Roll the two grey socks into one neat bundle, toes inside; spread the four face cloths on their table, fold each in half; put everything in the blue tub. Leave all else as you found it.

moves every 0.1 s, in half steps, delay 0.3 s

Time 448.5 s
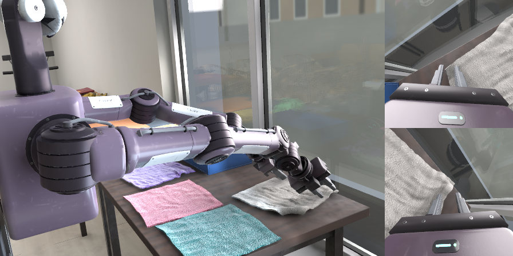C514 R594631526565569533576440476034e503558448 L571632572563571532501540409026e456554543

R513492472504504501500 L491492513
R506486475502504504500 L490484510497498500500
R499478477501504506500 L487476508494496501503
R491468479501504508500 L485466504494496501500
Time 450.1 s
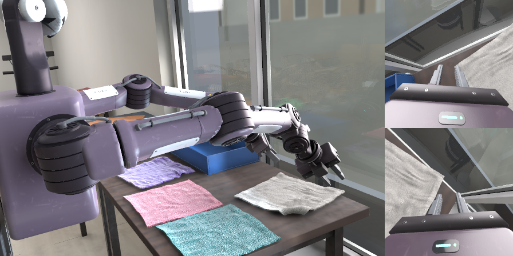C514 R596617515561573531579447468034e511544434 L565617577560574531506534406030e451544551

R485496497506512509500 L489494495490490500500
R475492494511522515500 L479488492482480501503
R469490492513526517500 L473484490480476500500
R469492492511526518500 L473484490480474500500
R470492493511526518500 L473486490482474501500
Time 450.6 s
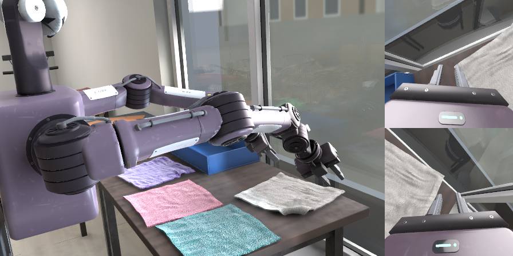C514 R595617515560574530579450464034e511544435 L565617577559575530509531405030e451544551

R472494494511526518500 L474488488480476503504
R471494492511526518500 L473488490479476502500
R470494493513526517503 L473488490480474500500
R472496494513526517500 L471488489482476501500
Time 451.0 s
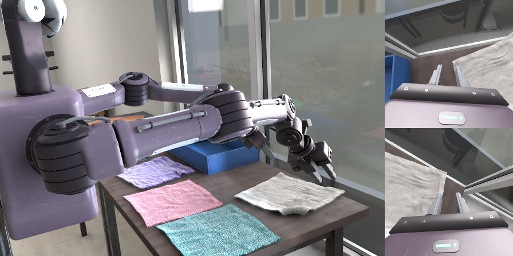C514 R590615514556579526577463447034e511543434 L560614575554579529525518405032e449542553

R474498496511522515500e499518509 L474488488483478503500
R481498496506514509500e500526510 L483492493489486502500
Re496530505
Re498532506
